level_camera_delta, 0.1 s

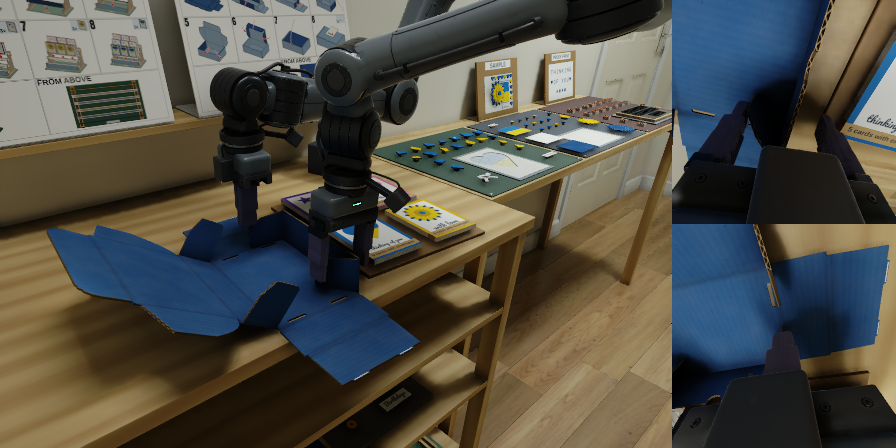R -141 359 746, 0 100 0, -60 0 80, 0. L 17 385 645, -4 100 -4, 76 5 65, 76. Base. Camera 423, 1 44 90, 100 -3 0

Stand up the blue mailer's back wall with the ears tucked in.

R501502500 L477489494500500500500 B500500500
